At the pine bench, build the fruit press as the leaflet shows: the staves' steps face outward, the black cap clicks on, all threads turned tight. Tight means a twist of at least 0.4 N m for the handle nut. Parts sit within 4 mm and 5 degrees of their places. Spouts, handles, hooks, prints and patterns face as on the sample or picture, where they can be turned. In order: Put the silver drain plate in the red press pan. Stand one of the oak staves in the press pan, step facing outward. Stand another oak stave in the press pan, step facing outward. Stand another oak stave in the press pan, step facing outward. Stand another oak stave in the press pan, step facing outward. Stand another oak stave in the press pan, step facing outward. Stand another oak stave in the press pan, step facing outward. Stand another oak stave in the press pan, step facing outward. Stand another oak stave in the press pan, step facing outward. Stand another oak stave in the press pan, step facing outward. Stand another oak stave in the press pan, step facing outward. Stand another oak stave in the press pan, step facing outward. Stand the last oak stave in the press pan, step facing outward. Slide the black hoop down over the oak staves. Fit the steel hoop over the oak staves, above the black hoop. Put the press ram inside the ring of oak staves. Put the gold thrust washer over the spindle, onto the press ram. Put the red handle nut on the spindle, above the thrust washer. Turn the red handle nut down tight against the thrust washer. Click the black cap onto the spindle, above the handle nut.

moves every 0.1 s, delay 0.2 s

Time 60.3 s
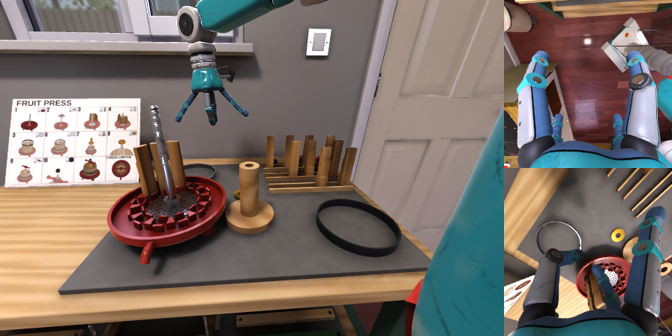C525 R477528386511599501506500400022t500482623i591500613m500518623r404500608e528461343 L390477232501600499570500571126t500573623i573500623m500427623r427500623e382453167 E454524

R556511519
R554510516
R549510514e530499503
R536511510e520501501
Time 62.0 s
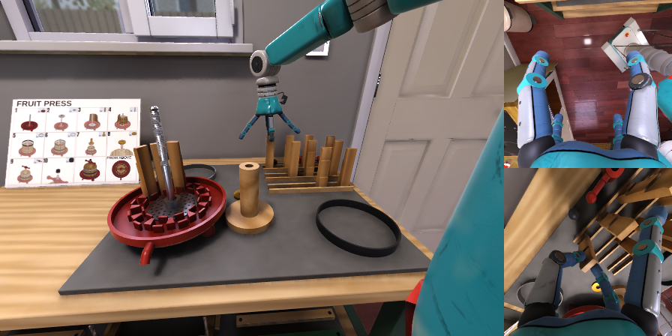C525 R517544403512599501506500400014t500486623i592500612m500514623r404500608e552467348 L390477232501600499570500571126t500573623i573500623m500427623r427500623e382453167 E454524

Rt500501500m500499500
Rt500507496i503500497m500488494r502500502
Rt500515490i501500500m500477485r504500504
R501497499t500521485i498500502m500471477r505500504
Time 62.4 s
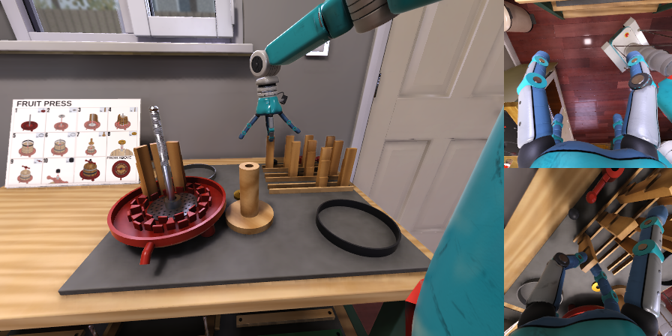C525 R516544403512599501506500400009t500489623i592500612m500512623r404500608e552467348 L390477232501600499570500571126t500573623i573500623m500427623r427500623e382453167 E454524

R499487497t500519486i496500503m500472478r505500504
R496477494500501501500t500520486i495500504m500472478r505500504
R485478482499505503500t500519487i495500504r505500504
R474483470497509504500i495500503r506500504e503484497
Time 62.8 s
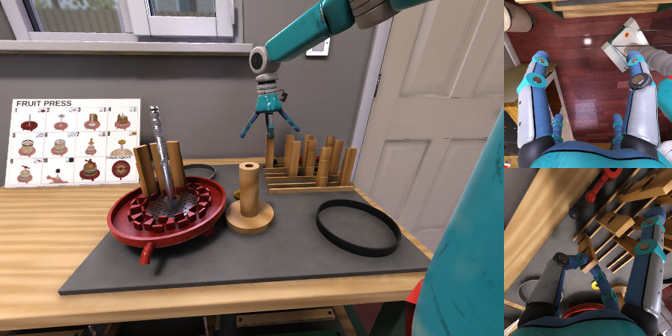C525 R516541402512599501506500400005t500491622i590500614m500510622r409500613e553466348 L390477232501600499570500571126t500573623i573500623m500427623r427500623e382453167 E454524

R467485462496512505500e501485497
R463485458496513506500i498500501r505500503e500486497
R462486456495513507500i496500502r506500503e497488498
R462486456494513507500i495500503r506500503e496488497
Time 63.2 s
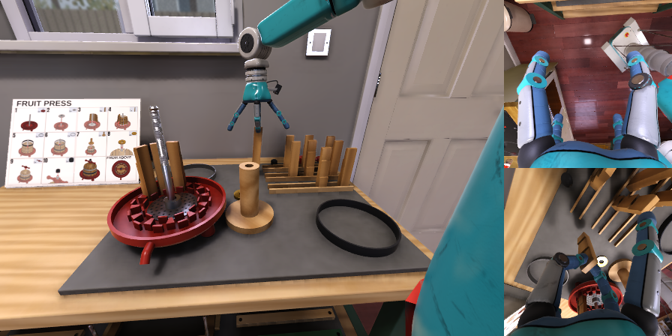C525 R504534389505600496491496400005t500491622i584500618m500510622r415500617e555459347 L390477232501600499570500571126t500573623i573500623m500427623r427500623e382453167 E454524

R462486456494513506500
R462487457494513505500i496500502r505500502
R464487459494513505500
R468490463494512505500e490495498
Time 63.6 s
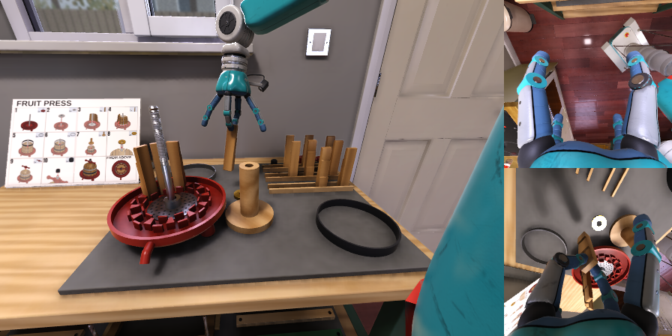C525 R486528369494599488473487405005t500491622i580500620m500510622r421500620e553454345 L390477232501600499570500571126t500573623i573500623m500427623r427500623e382453167 E454524

R476501473496508504500i498500501r502500501e488498499
R484510484498504502500
R493509493
hold
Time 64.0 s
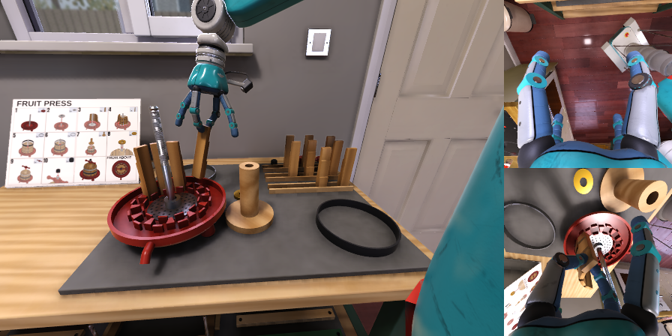C525 R473527356485597483460478411005t500491622i577500621m500510622r424500621e548452345 L390477232501600500570500571126t500573623i573500623m500427623r427500623e382453167 E454524

hold
hold
R500502499500500502500
R500505499500501503500
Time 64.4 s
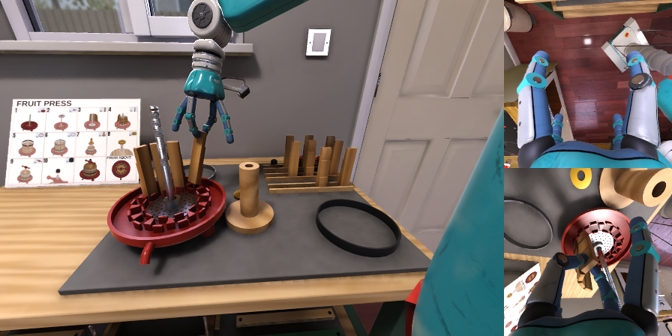C525 R472529355485597482460478411005t500491622i576500622m500510622r425500622e546453345 L390477232501600499570500571126t500573623i573500623m500427623r427500623e382453167 E454524

R501504499
R501501499
R502500500
R504499501
